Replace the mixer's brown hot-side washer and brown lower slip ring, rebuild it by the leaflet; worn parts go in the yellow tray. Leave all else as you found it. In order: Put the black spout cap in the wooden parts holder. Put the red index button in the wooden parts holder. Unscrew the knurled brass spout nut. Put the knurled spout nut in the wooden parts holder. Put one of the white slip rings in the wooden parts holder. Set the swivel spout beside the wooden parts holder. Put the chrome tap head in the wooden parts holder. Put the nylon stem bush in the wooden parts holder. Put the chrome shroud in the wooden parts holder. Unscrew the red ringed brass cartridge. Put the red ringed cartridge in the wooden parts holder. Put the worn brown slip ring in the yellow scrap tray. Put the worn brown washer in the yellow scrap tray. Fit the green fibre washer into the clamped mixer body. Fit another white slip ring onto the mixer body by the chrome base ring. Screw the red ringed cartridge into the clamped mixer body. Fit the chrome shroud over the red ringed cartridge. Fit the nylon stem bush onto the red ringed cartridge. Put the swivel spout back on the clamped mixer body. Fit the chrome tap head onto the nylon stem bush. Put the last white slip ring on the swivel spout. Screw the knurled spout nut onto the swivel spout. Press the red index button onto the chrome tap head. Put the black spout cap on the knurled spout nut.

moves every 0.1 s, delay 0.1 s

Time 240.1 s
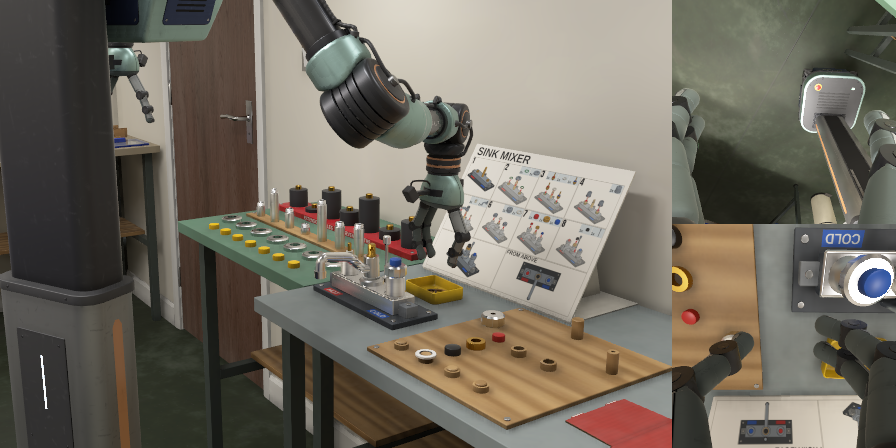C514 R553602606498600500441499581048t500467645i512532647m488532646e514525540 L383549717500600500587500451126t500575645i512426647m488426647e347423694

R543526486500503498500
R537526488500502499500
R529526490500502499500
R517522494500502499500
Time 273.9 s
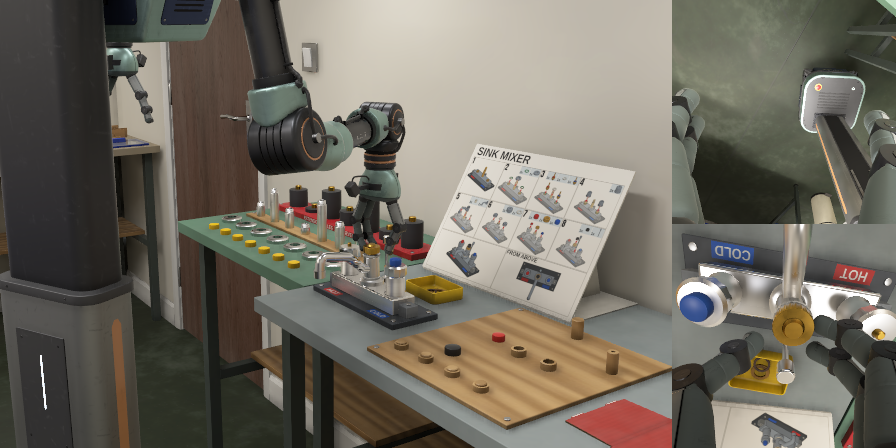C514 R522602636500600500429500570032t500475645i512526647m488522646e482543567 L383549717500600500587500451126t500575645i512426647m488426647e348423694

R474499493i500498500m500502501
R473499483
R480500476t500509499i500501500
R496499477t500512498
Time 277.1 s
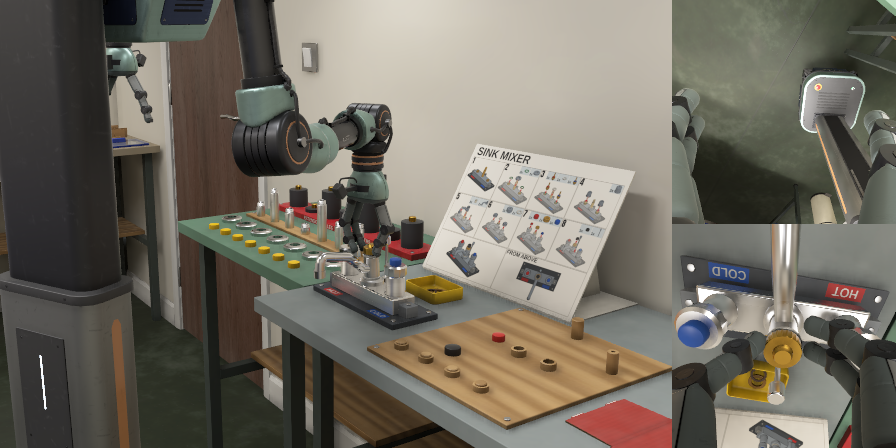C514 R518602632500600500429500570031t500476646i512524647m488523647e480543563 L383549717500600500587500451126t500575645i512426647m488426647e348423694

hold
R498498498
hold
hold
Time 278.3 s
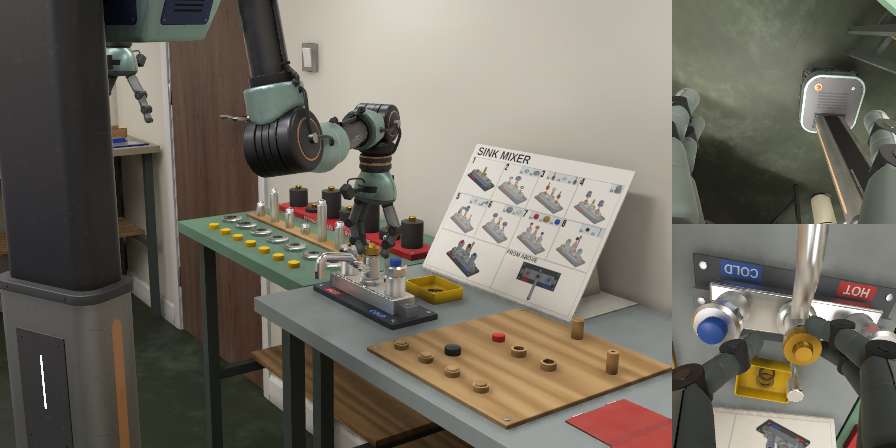C514 R521602630499600500429500570040t500474646i512531648m488532648e484542562 L382549717500600500587500451126t500575645i512426647m488426647e347423694

R493501518i500492499m500493499
R480500507i500495499m500500501
R473499494i500498500m500503501
R473499483t500503499
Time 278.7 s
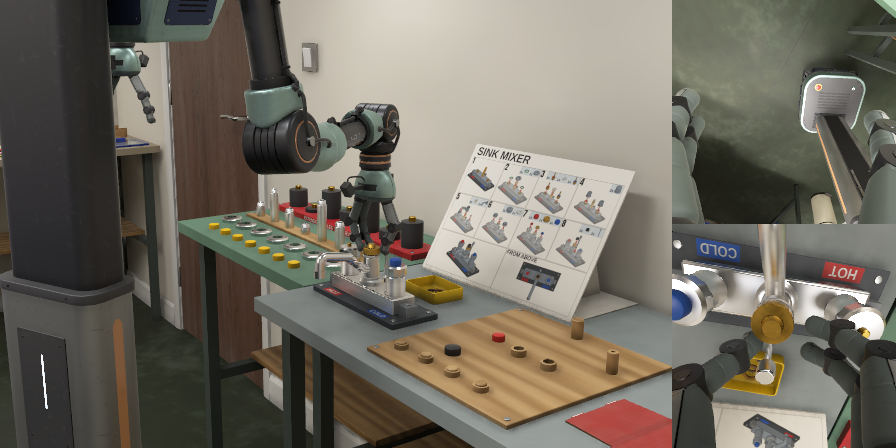C514 R518602637501600500429501570036t500469647i512524647m488522646e477544566 L384549717499600500587500451126t500575645i512426647m488426647e347423694

R481499476t500510498
R497499477t500513498i500501500
R513499482t500505499
R522500490t500501500
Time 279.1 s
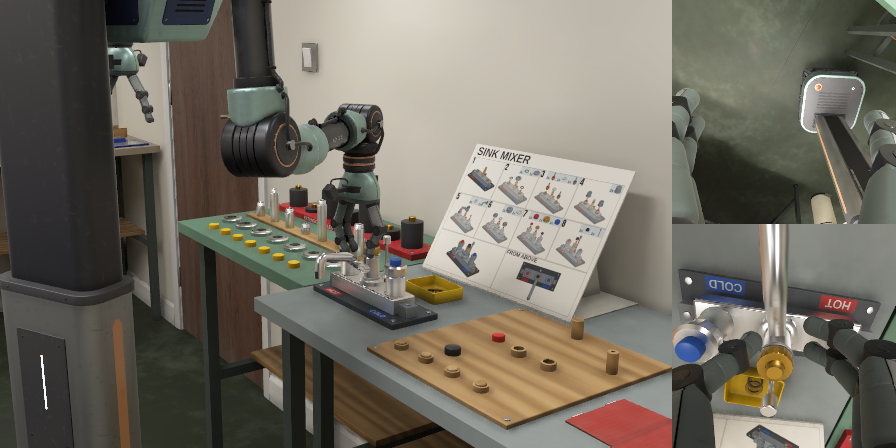C514 R513602628501600500429500570030t500476645i512524647m488524647e477543557 L382549716500600500587500451126t500575645i512426647m488426647e347423694

R525501502t500498501
R525500514t500498500
R517500522m500487498
R506500525i500496499m500485497
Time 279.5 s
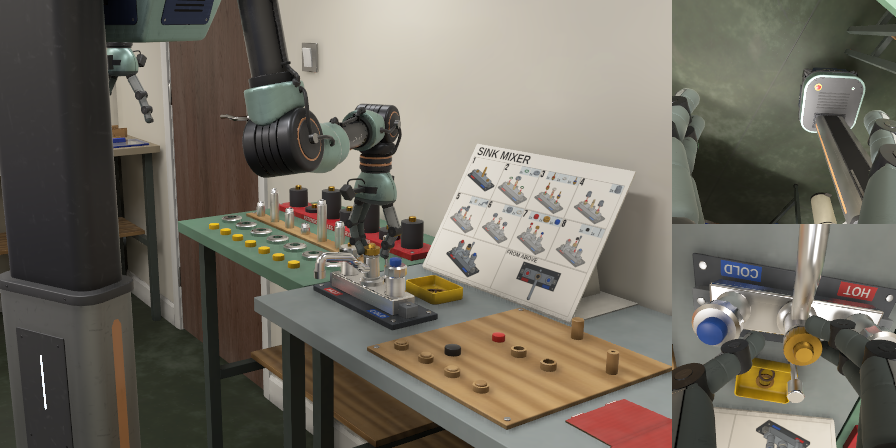C514 R521602631499600500429499570039t500475645i512531648m488532648e484542562 L382549717500600500587500451126t500575645i512426647m488426647e348423694

R492501517i500491498m500493499
R480500506m500499500
R474498493i500499500m500502501
R473499484
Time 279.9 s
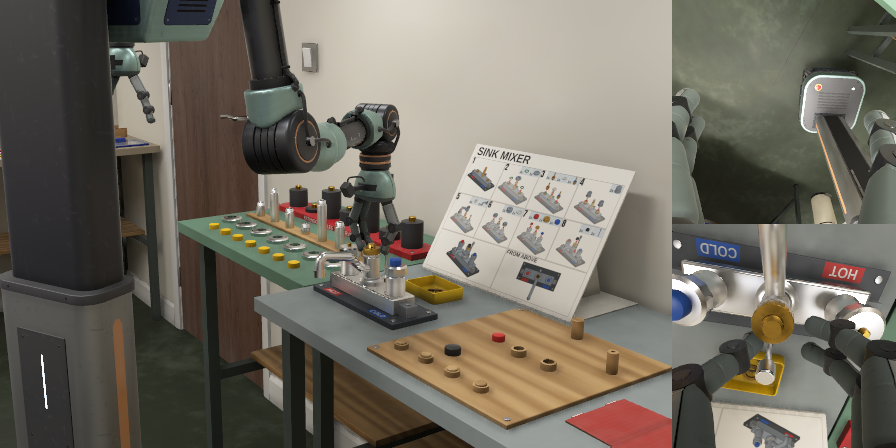C514 R518602637501600500429501570036t500470646i512523646m488522646e477544566 L383549717500600500587500451126t500575645i512426647m488426647e347423694

R481500477t500509499
R496499477t500512498m500501500
R512499481
R522500490t500501500
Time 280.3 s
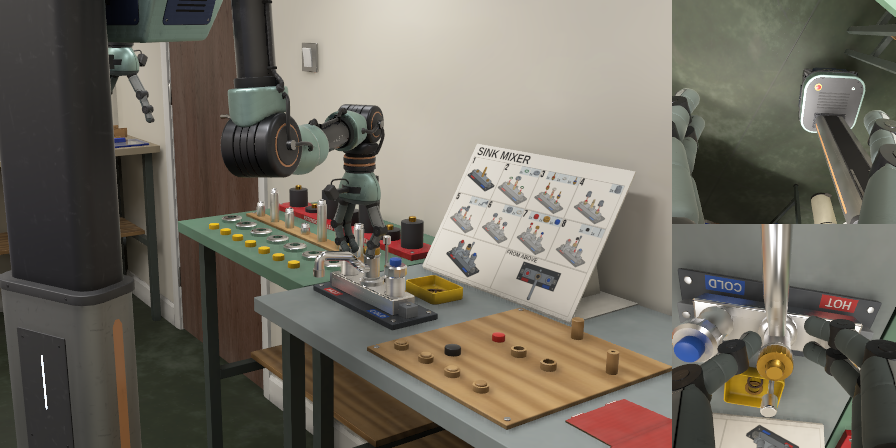C514 R513602628501600500429500570031t500476645i512524647m488524647e477543557 L382549716500600500587500451126t500575645i512426647m488426647e347423694

R526501502
R526500514
R517500522t500499500m500487498
R506499526m500485497
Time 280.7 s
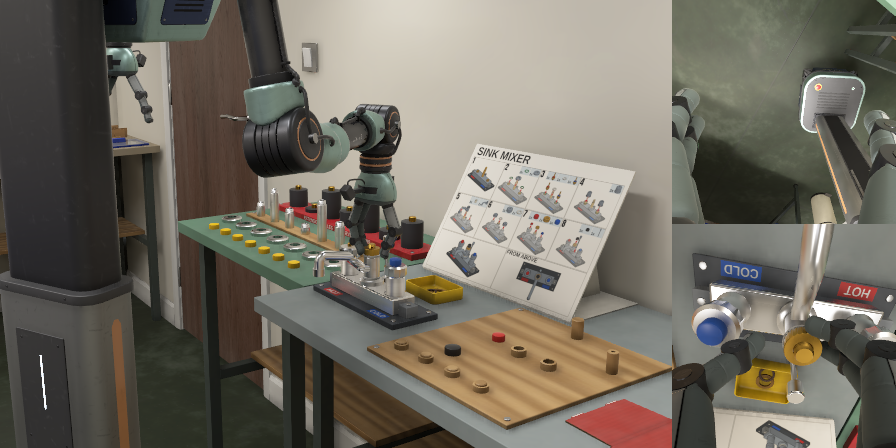C514 R521602630499600500429499570039t500476645i512531648m488532648e484542562 L382549717500600500587500451126t500575645i512426647m488426647e348423694

R492500518i500491498m500493499
R480500506m500499500
R474499493i500498500m500502501
R473499483
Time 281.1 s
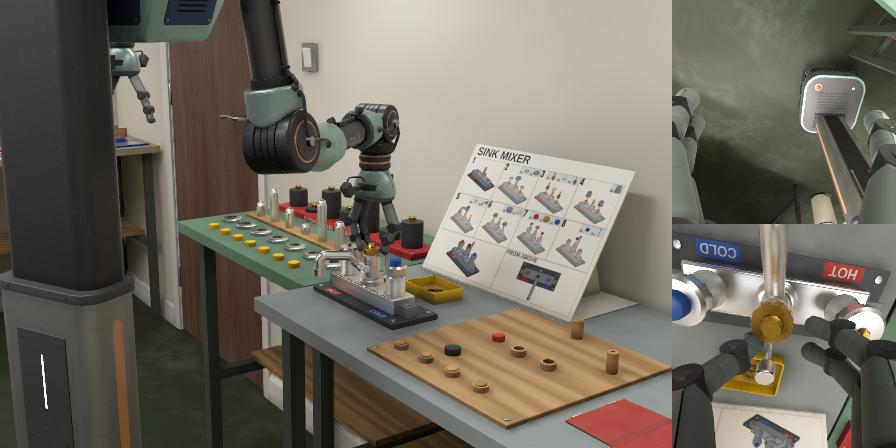C514 R518602637501600500429501570036t500470646i512523646m488522646e477544566 L383549717499600500587500451126t500575645i512426647m488426647e347423694

R481499477t500509498i500501500
R496499477t500512498
R512500482t500505499
R521500490t500501500
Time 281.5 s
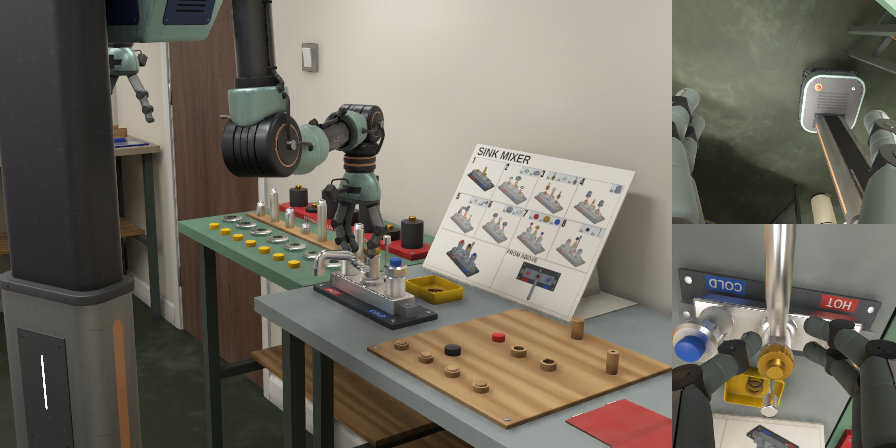C514 R513602628501600500429500570031t500476645i512524646m488523647e477543557 L382549716500600500587500451126t500575645i512426647m488426647e347423694

R526501502t500499501
R526500513
R515500520m500487498
R502499520501499499500i500497500m500484497
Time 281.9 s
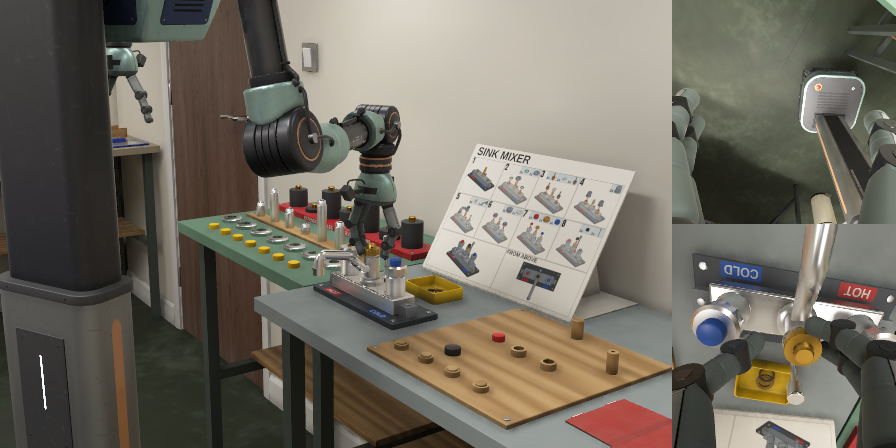C514 R521603630499600499428500570039t500475646i512530647m488534648e484542561 L382549717500600500587500451126t500575645i512426647m488426647e348423694

R495499510501493499500i500492499
R491500496500483499500m500499500
R492499492500467500500i500498500
R496499495500456500500m500503501
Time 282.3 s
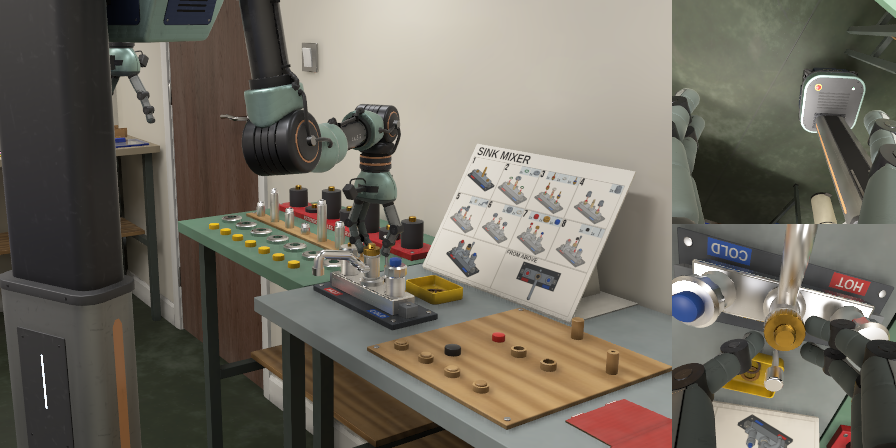C514 R519603633500600500417500556030t500475646i512523646m488522646e480543562 L383549717500600500587500451126t500575645i512426647m488426647e347423694

R499499498500468500500i500501500
R500500500
hold
hold
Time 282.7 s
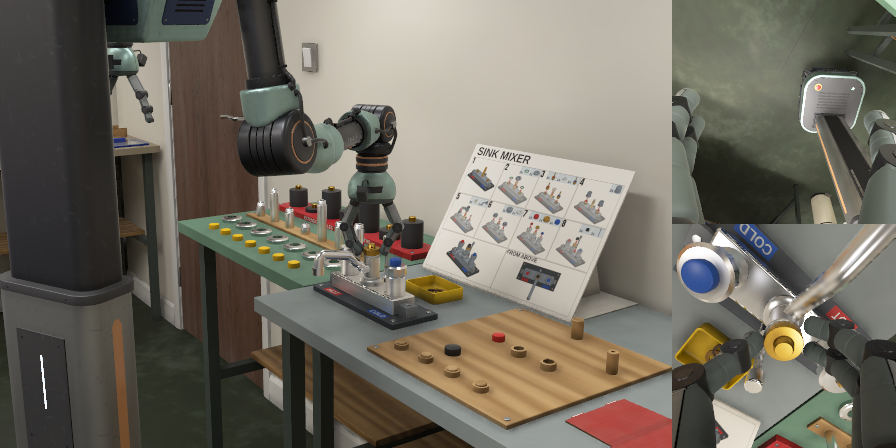C514 R518603632500600500402500522031t500475646i512524647m488524647e480543563 L383549717500600500587500451126t500575645i512426647m488426647e347423694

hold
hold
R499499498
R499499498
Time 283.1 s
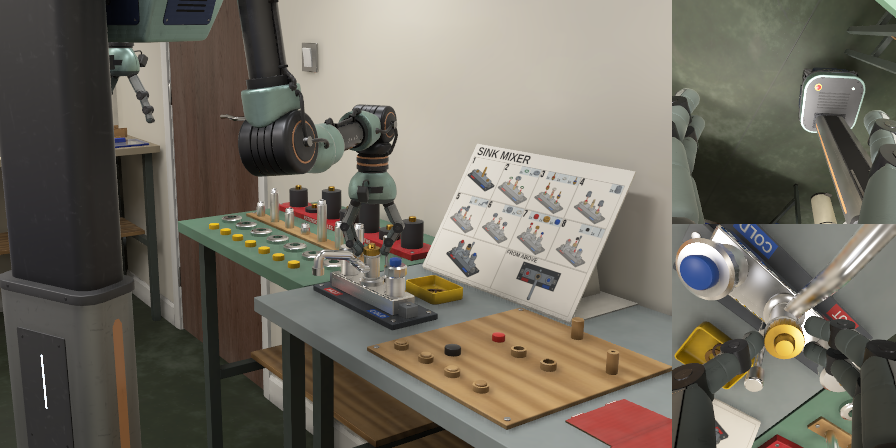C514 R518603632500600500403500523032t500475646i512524647m488524647e480543563 L383549717500600500587500451126t500575645i512426647m488426647e347423694

hold
hold
R500500499500501500500t500505500i500496500m500496500
R500500499500502500500t500506500i500495500m500495500
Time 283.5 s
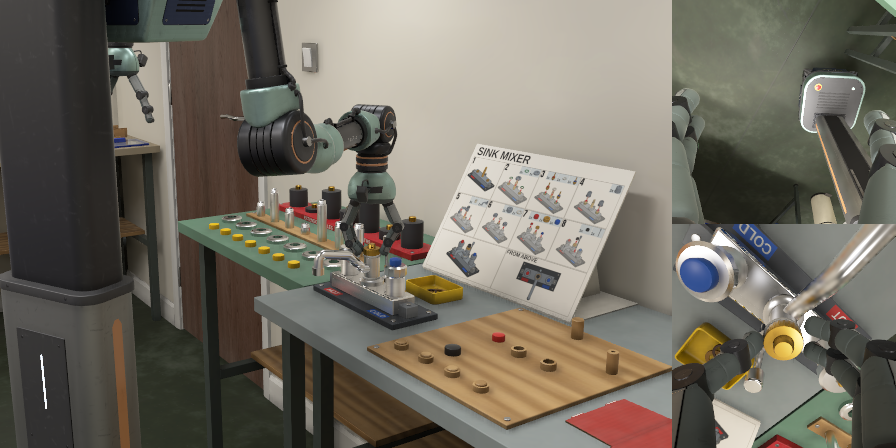C514 R518603632500600500403500523031t500475646i512524647m488524647e480543562 L383549717500600500587500451126t500575645i512426647m488426647e347423694

R500499499500503500500t500501500i500495500m500495500
R500499499500503500500i500495500m500495500
R500499499501503500500i500498500m500500499
R500499499501505500500t500519493i500489496m500488495
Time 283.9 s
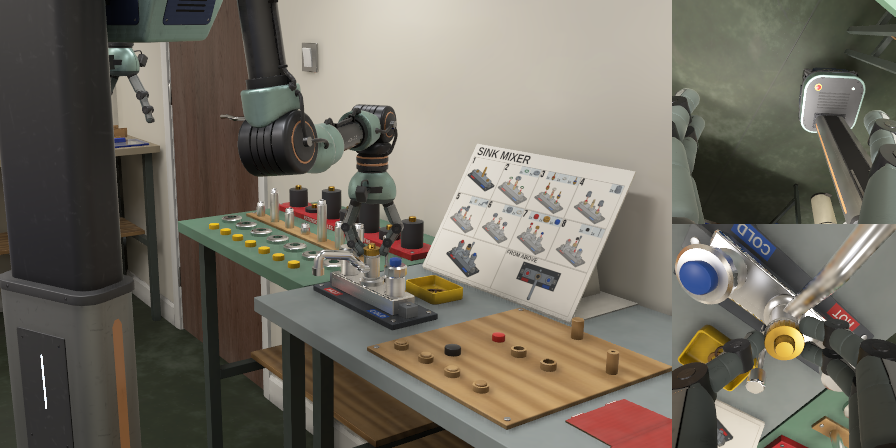C514 R518603632500600500404500527026t500476646i512519647m488520647e480543562 L383549717500600500587500451126t500575645i512426647m488426647e347423694

R500500498500519500500t500535483i500478490m500476490
R500500498500534500500t500543473i500469484m500468484
R500499498500542500500
R500499499500540500500t500539475m500468484
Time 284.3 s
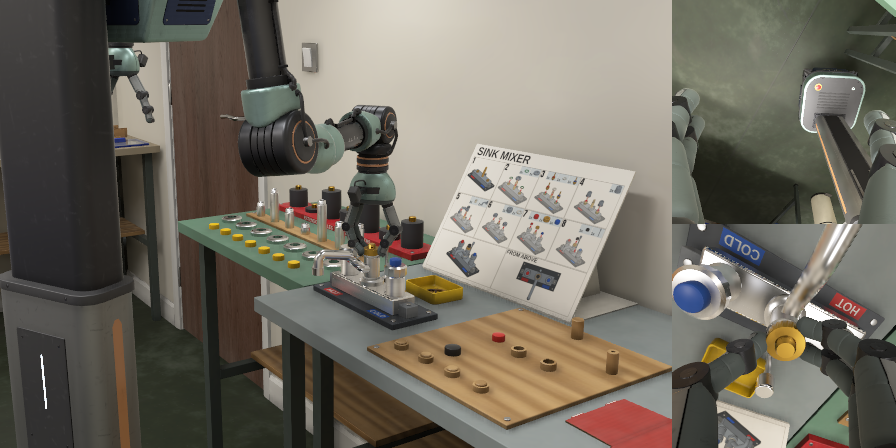C514 R519603632500600500418500558020t500481645i512518646m488519646e480543562 L383549717500600500587500451126t500575645i512426647m488426647e347423694

R500498499500526500500m500467484
hold
hold
hold
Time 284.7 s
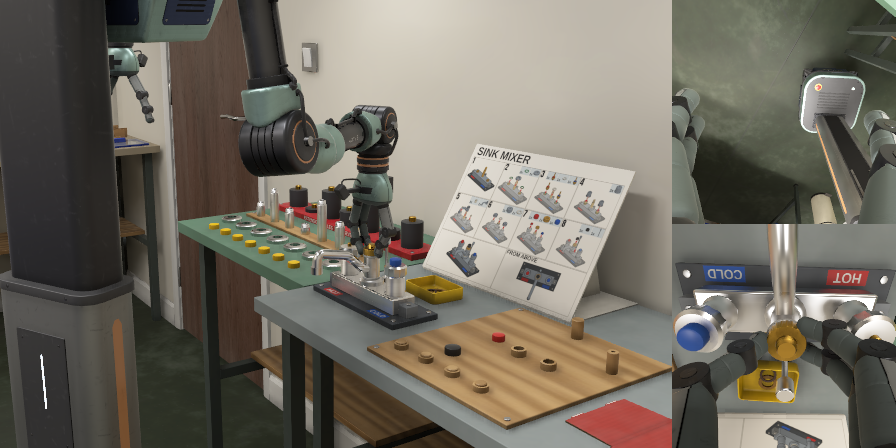C514 R519603632500600500439500579020t500481645i512518646m488519646e481543562 L383549717500600500587500451126t500575645i512426647m488426647e347423694

hold
R500499499500519499500
R500499499500533499500
R500498499500526500500
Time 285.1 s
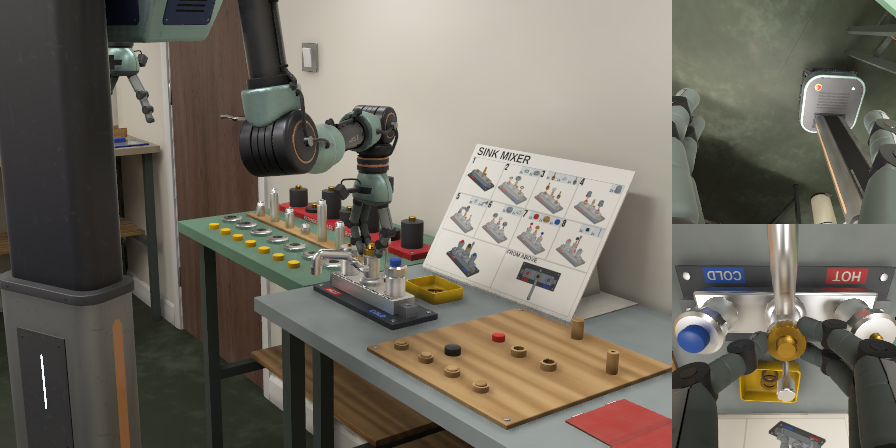C514 R518603632500600500453500588020t500481645i512518646m488519646e480543562 L383549717500600500587500451126t500575645i512426647m488426647e347423694

R501499499500511500500
R501499499
hold
hold
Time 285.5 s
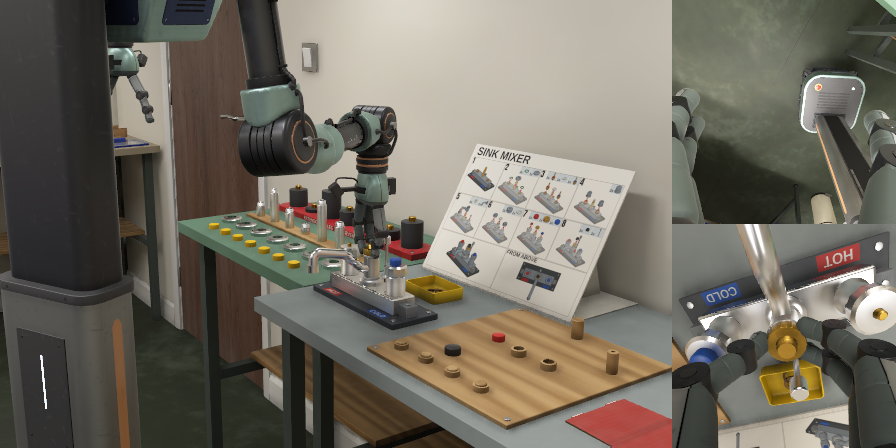C514 R518603632500600500467500594020t500481644i512518646m488519646e480543562 L383549717500600500587500451126t500575645i512426647m488426647e347423694

hold
hold
Rt500521491i500483494m500482494
Rt500499500i500499500m500499500
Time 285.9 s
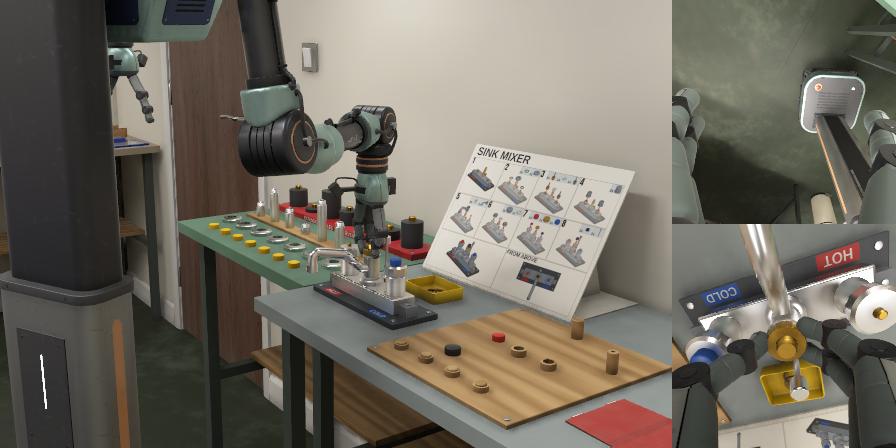C514 R518603632500600500467500594020t500481644i512518646m488519646e480543562 L383549717500600500587500451126t500575645i512426647m488426647e347423694

Rt500499500i500501500m500501500
R501499499t500498500i500502500m500502500
Rt500498500i500503500m500503500
hold
Ri500501499
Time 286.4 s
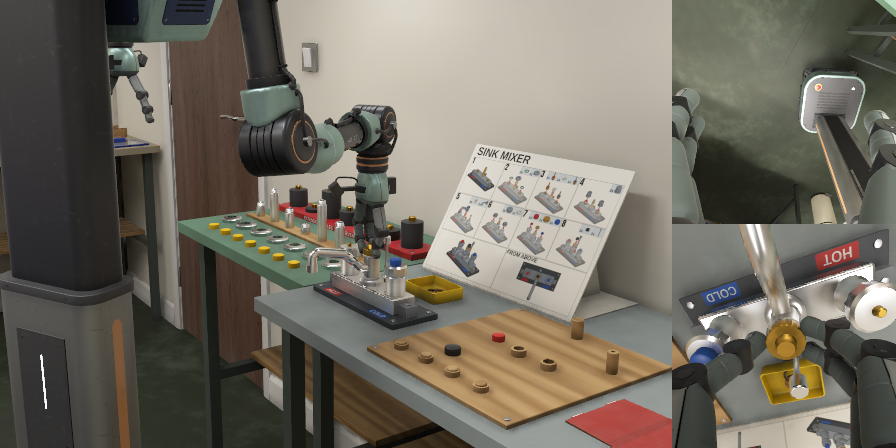C514 R519603632500600500468500595029t500477645i512522646m488523647e480543562 L383549717500600500587500451126t500575645i512426647m488426647e347423694

hold
R500497499
R499493499
R500490499
R500490498i500501501
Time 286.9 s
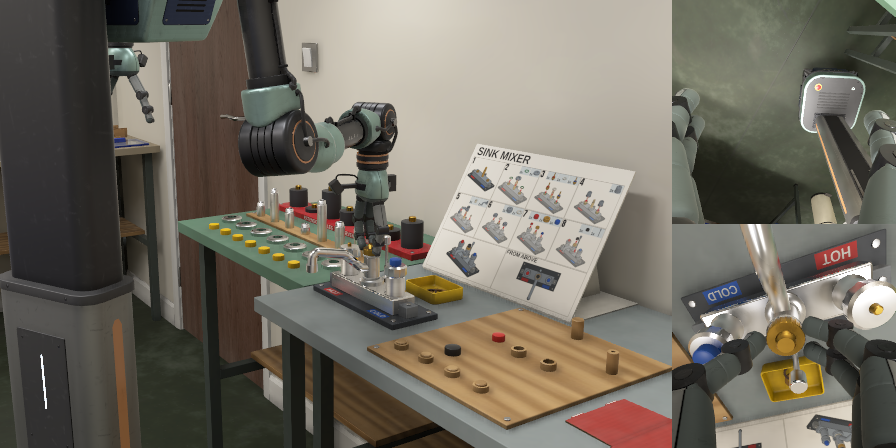C514 R519601632500600500468500595029t500477645i512522646m488524647e481543562 L383549717500600500587500451126t500575645i512426647m488426647e347423694

R500492499t500499500i500502501m500501500
hold
Rt500498500
hold
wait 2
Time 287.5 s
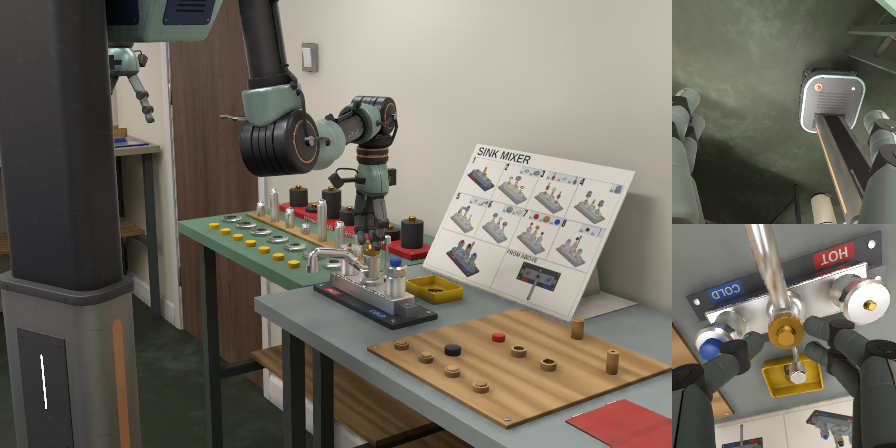C514 R519599632500600500467500595033t500474645i512524647m488525647e481543562 L383549717500600500587500451126t500575645i512426647m488426647e347423694

hold
R500500499
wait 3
Rt500497501i500503501m500502500
Rt500486504i500515503m500514503
Rt500469505i500531504m500531504
Rt500459500i500538500m500538500
Rt500468497i500536496m500536496
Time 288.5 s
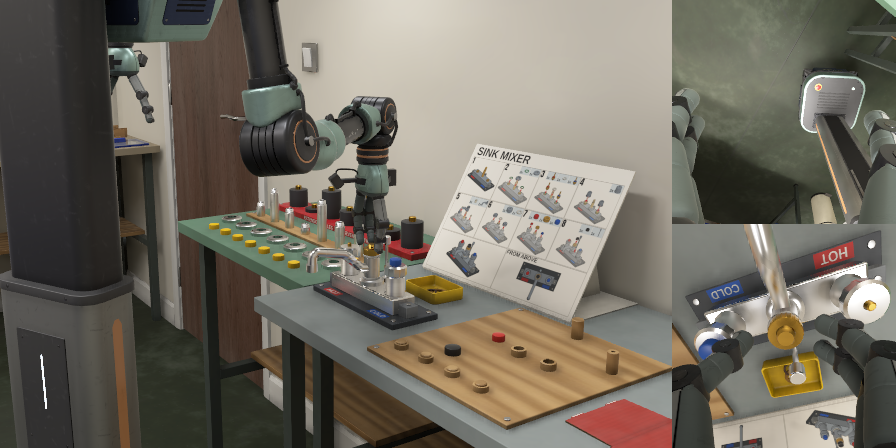C514 R519599632500600500467500595075t500453650i512545651m488545651e481543562 L383549717500600500587500451126t500575645i512426647m488426647e347423694

Rt500479495
hold
hold
Ri500501500m500501500
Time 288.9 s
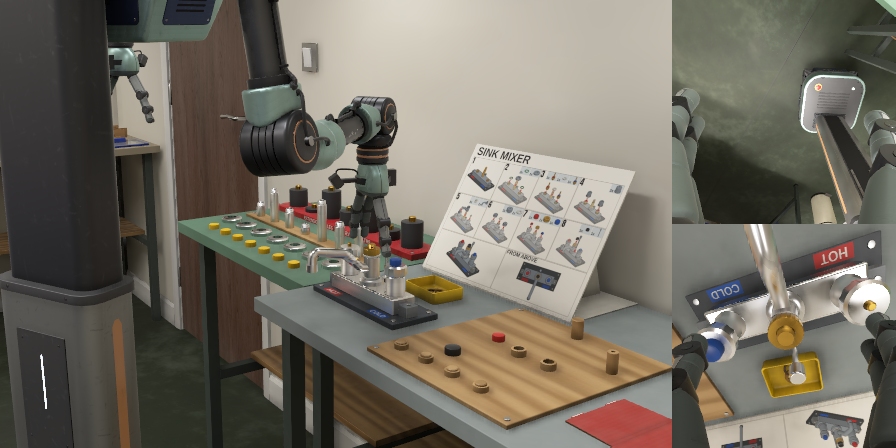C514 R519599632500600500467500595126t500426646i512573647m488573647e481543562 L383549717500600500587500451126t500575645i512426647m488426647e347423694

hold
R501495498t500509500i500491500m500491500
R503487497500501500500t500513500i500488500m500488500
R510482490500503500500t500512500i500489500m500489500
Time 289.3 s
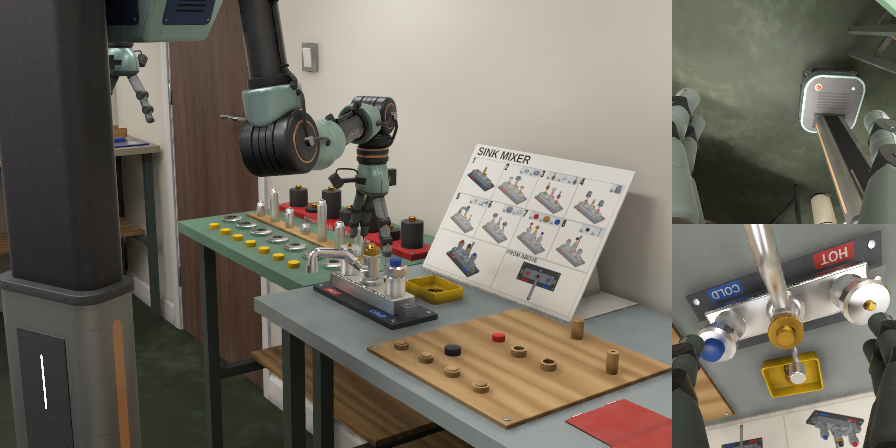C514 R519598632500600500468500595121t500430646i512568647m488569647e482543561 L383549717500600500587500451126t500575645i512426647m488426647e347423694

R520482478500504500500t500508500i500489500m500490500
R530488468500505500500t500506500i500489500m500489500
R536497462500506500500t500506500i500489500m500489500
R539506460500507500500t500506500i500489500m500489500
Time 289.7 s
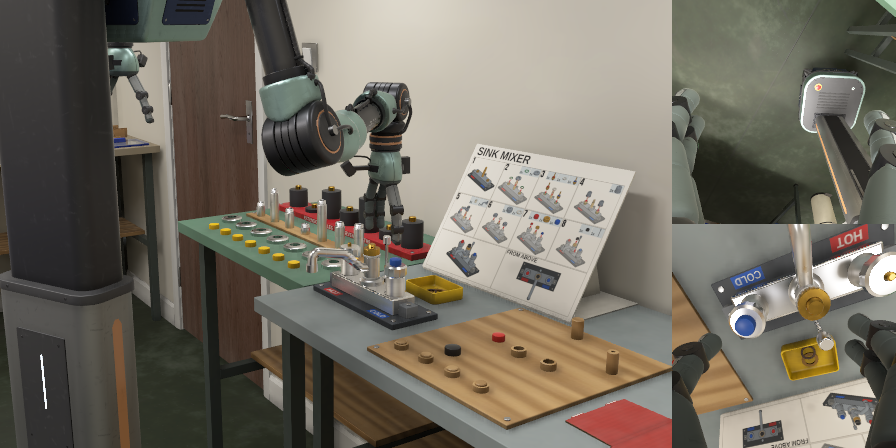C514 R528592623501600500474500596096t500442646i512554647m488555647e498536548 L383549717500600500587500451126t500575645i512426647m488426647e347423694

R538513460500507501500t500506499i500489496m500489497
R537518462500507500500t500507499i500489492m500489493
R536521463500507500500t500508500i500487486m500488487
R534523464500507500500t500509497i500488488m500488487
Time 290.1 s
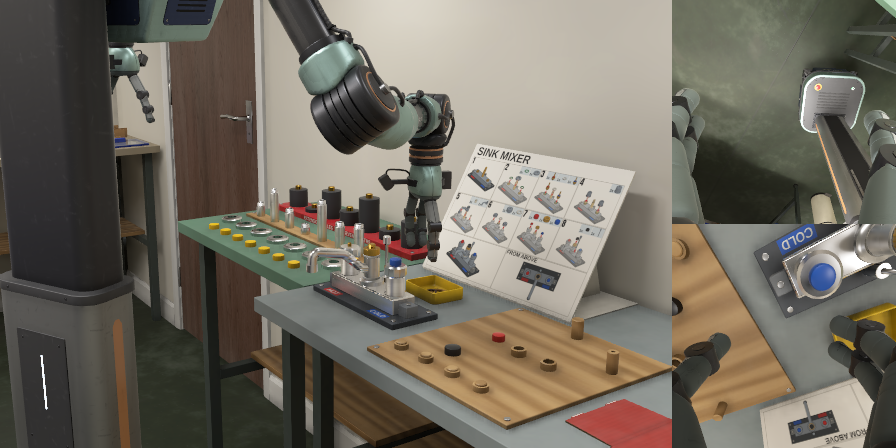C514 R545598606500600500484500599073t500450645i512539641m488540642e512524535 L383549717500600500587500451126t500575645i512426647m488426647e347423694

R535524464501507500500t500509494i500489492m500489491
R534526464501507499500t500509490i500490497m500490496
R534528464500507499500t500512487i500494499m500491499
R529528468500506500500t500511490i500494499m500494499
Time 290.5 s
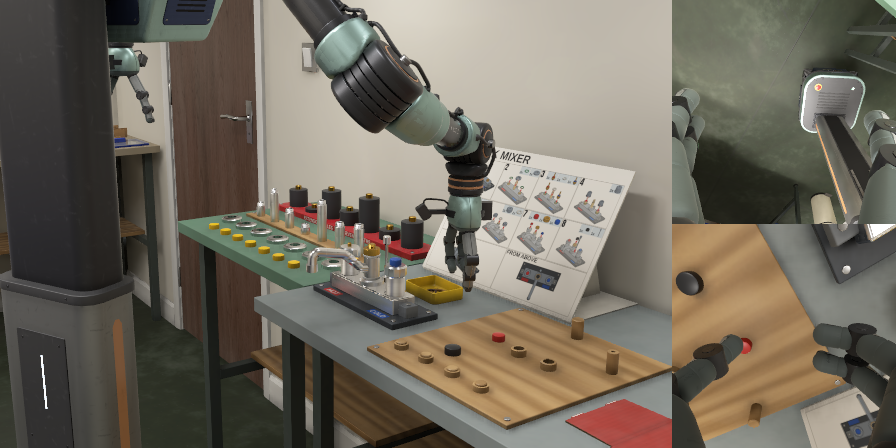C514 R560609591500600500494500600047t500462638i512526631m488526631e517519533 L383549717500600500587500451126t500575645i512426647m488426647e347423694

R525527474500505500500t500508494i500495499m500495499
R518525481500505499500t500505498
R510520489t500505500i500498500m500498500
R503512494499502499500t500506500
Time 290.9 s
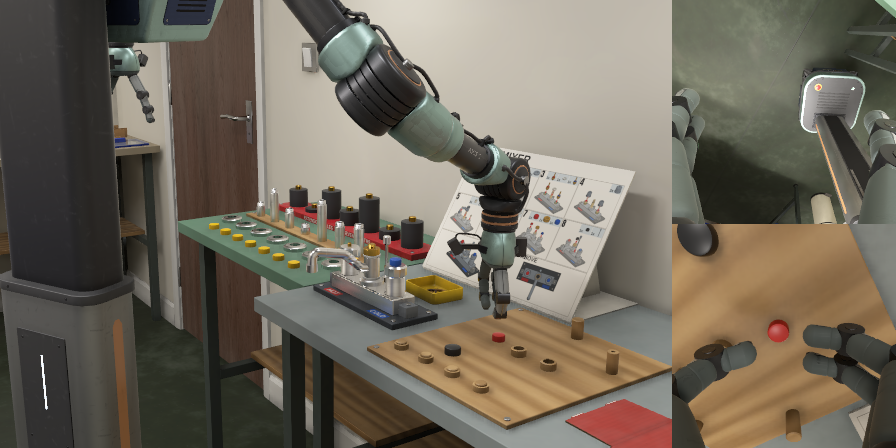C514 R570621582499600500502500600031t500473629i512520630m488521630e517522538 L383549717500600500587500451126t500575645i512426647m488426647e347423694

R500505497i500499500m500499500
Rt500507497i500496498m500496498
Rt500501500i500499500m500499500
Rt500504499i500496499m500496499
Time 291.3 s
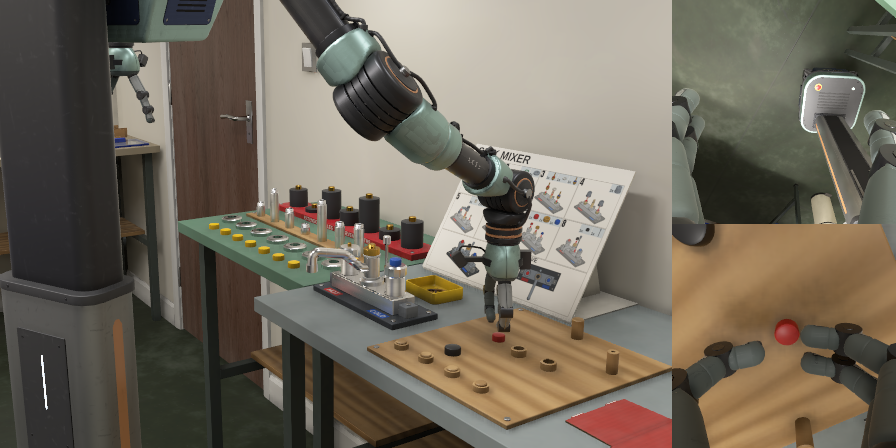C514 R570623581500600500503500600021t500480628i512518630m488518630e516523539 L383549717500600500587500451126t500575645i512426647m488426647e347423694

Rt500499501i500502501m500502501
R499500500t500499501
R499505500
R500511499
R500513499501500500500
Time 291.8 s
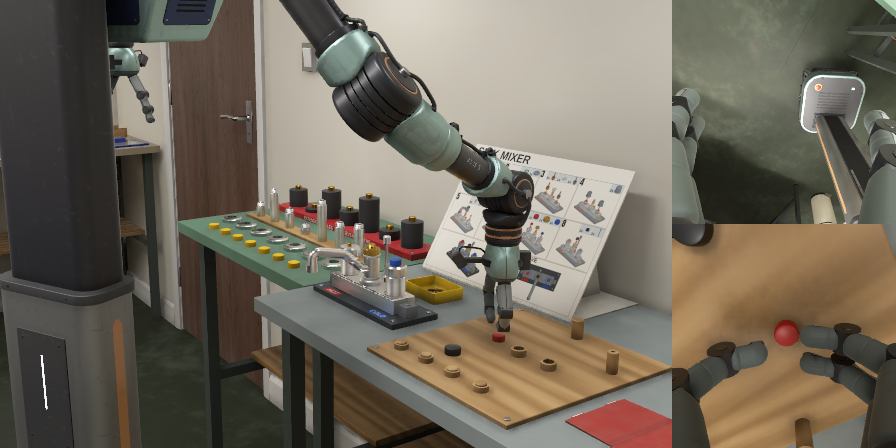C514 R570625581500600500503500600023t500479629i512519630m488519630e516524542 L383549717500600500587500451126t500575645i512426647m488426647e347423694

R500511500
R500506500
hold
R499499499
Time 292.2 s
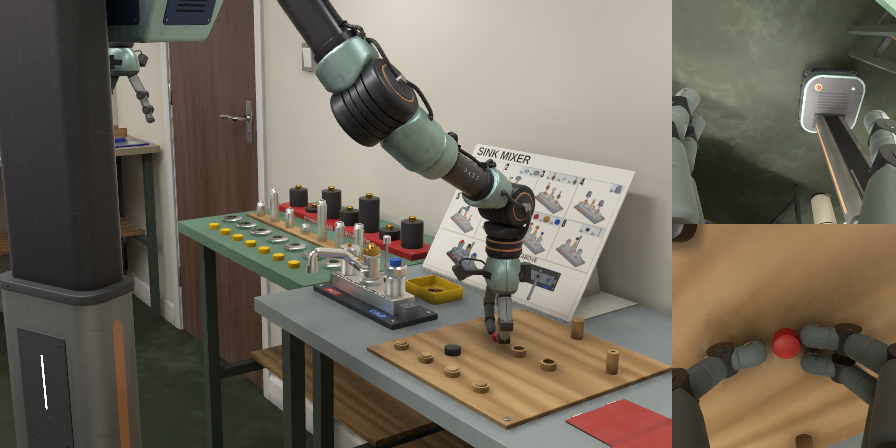C514 R571629581500600500503500600024t500479629i512520630m488520630e515526544 L383549717500600500587500451126t500575645i512426647m488426647e347423694

hold
hold
hold
Rt500506500i500495500m500495500
R499500500
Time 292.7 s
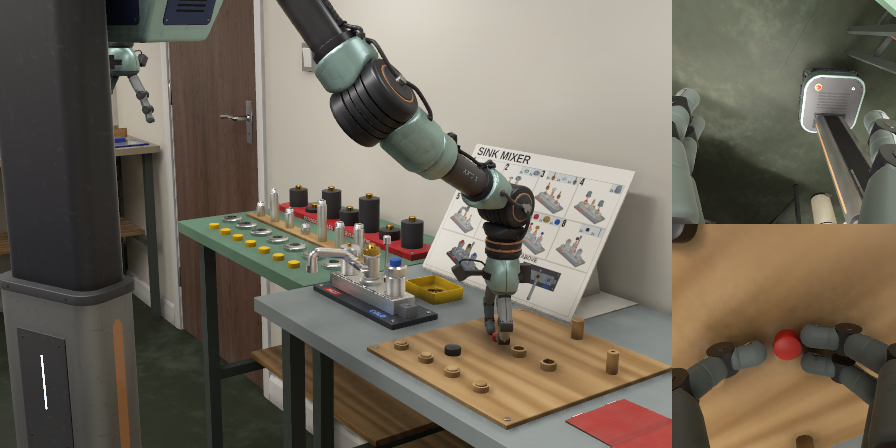C514 R571629581500600500503500600023t500479629i512520630m488520630e515526544 L383549717500600500587500451126t500575645i512426647m488426647e347423694

Ri500495500m500495500
Rt500501500i500498500m500495500
Rt500498500i500499500m500499500
Rt500508495i500492496m500493496
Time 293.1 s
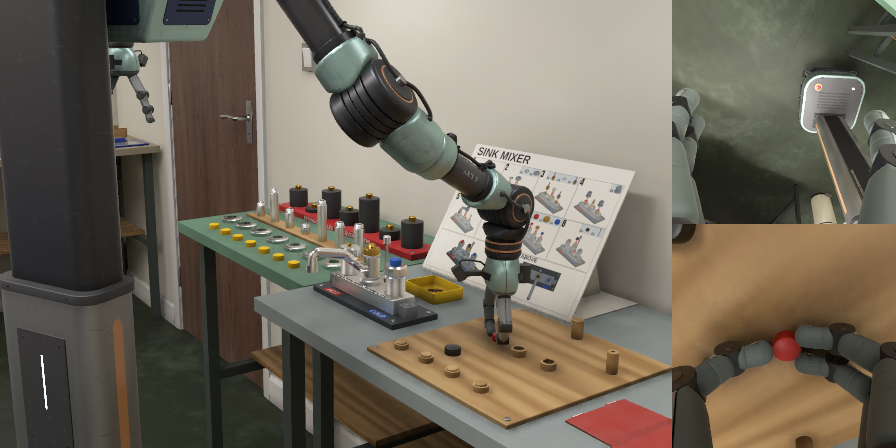C514 R570629581500600500503500600015t500483630i512516631m488515631e515526544 L383549717500600500587500451126t500575645i512426647m488426647e347423694

Rt500516489i500487492m500488492
Rt500517489i500486492m500487492
Rt500517490i500485492m500485492
hold
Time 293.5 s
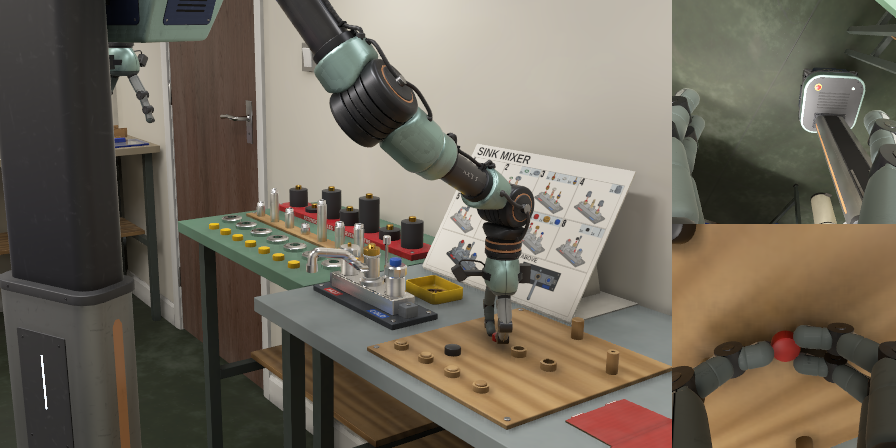C514 R570629581500600500503500600013t500484628i512515630m488514630e515526544 L383549717500600500587500451126t500575645i512426647m488426647e347423694

hold
R499499499t500519487i500483490m500483490
R497492500t500518488m500484490
R495484504
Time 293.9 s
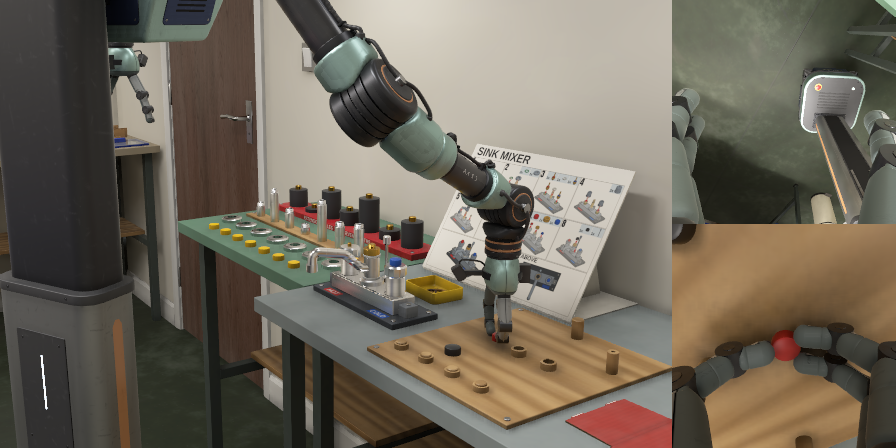C514 R570629581500600500503500600013t500485629i512515631m488514631e515526543 L383549717500600500587500451126t500575645i512426647m488426647e347423694

R488476512t500516489i500484491m500485491
R480472521
R472472528
R469474532t500519487i500483489m500483489
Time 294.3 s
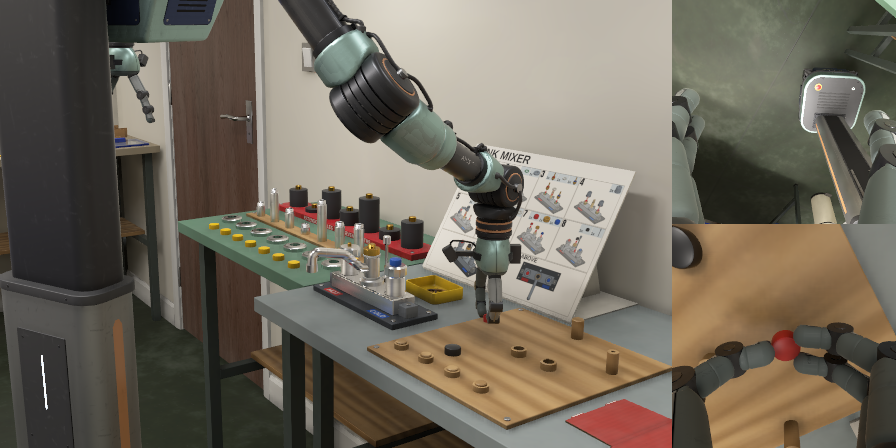C514 R564619588500600500503500600013t500485629i512515631m488514631e514523537 L383549717500600500587500451126t500575645i512426647m488426647e347423694

R467475535t500521486i500481488m500481488
R467477535t500522483i500479486m500479486
R467478536t500521484i500480487m500480487
R467479535t500518487i500483489m500483489
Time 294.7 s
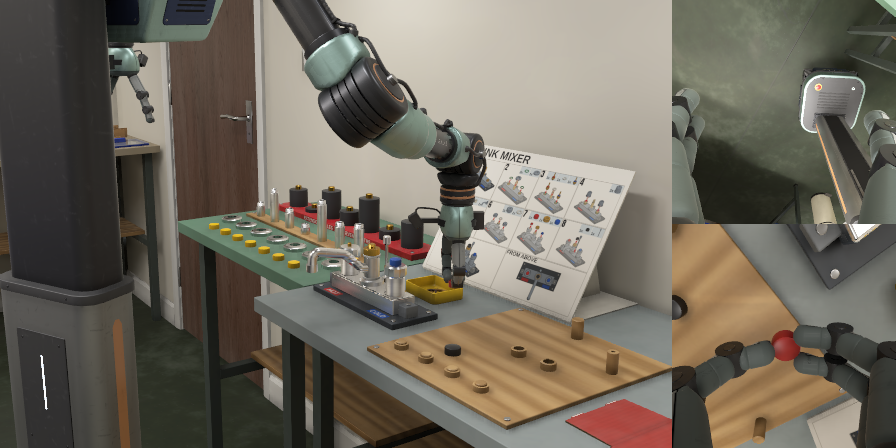C514 R550609602500600500503500600013t500485629i512515631m488514631e509527538 L383549717500600500587500451126t500575645i512426647m488426647e348423694

R466480536t500516490i500485491m500485491
R466481536
R465482537
R465484536
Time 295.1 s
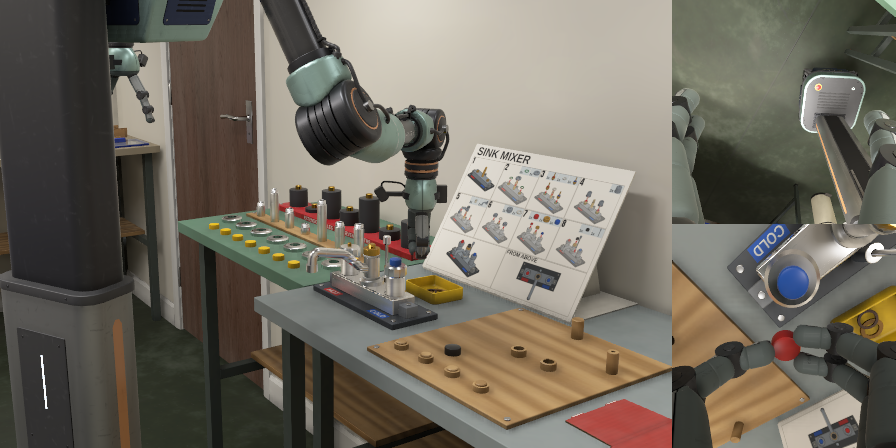C514 R536600618500600500503500600013t500485629i512515631m488514631e498536549 L383549717500600500587500451126t500575645i512426647m488426647e347423694

R465487538
R464490539
R464496537
R464501537
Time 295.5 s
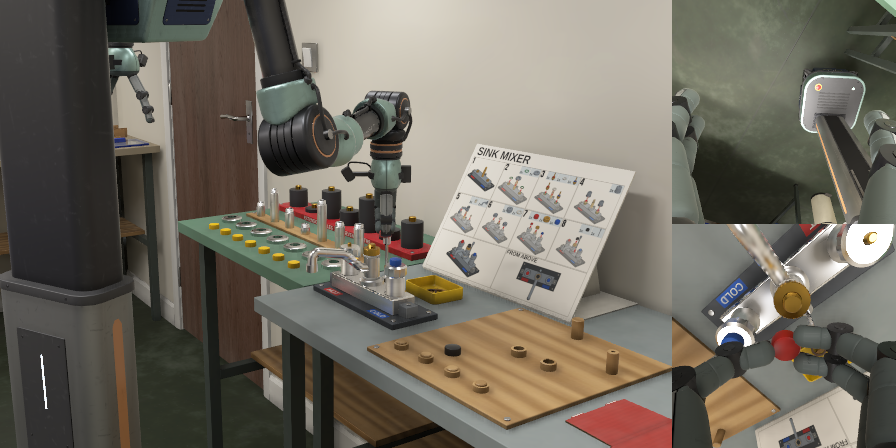C514 R521596634500600500503500600013t500485629i512515631m488514631e481543566 L383549717500600500587500451126t500575645i512426647m488426647e347423694

R469509532
R477514525
R485516515
R494514506
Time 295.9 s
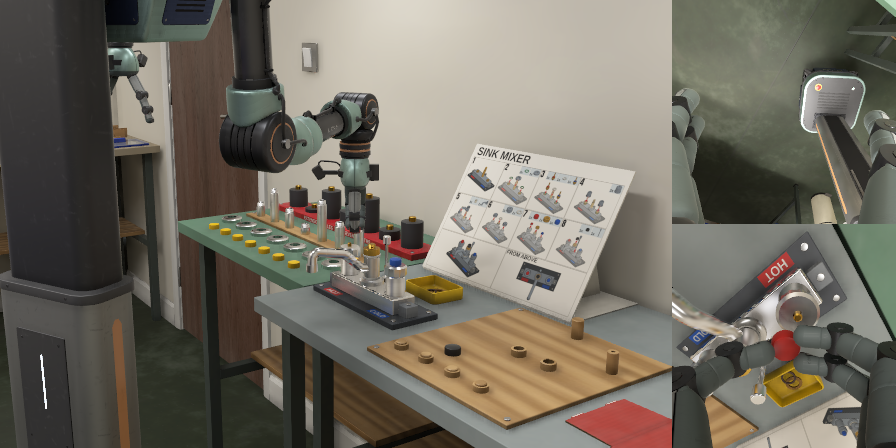C514 R509600647500600500503500600013t500485629i512515631m488514631e469543578 L382549717500600500587500451126t500575645i512426647m488426647e347423694

R499509500
hold
hold
hold
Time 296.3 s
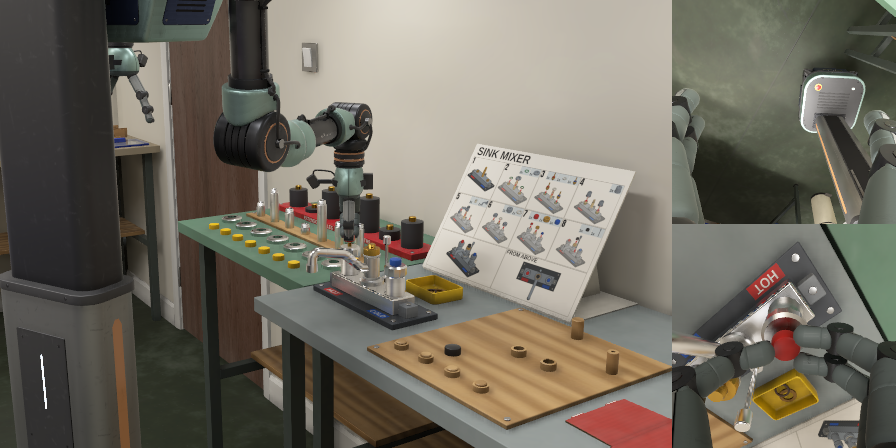C514 R508603648500600500503500600013t500485629i512515631m488514631e469543578 L383549717500600500587500451126t500575645i512426647m488426647e347423694

hold
R501501499
R501505498
R501508498
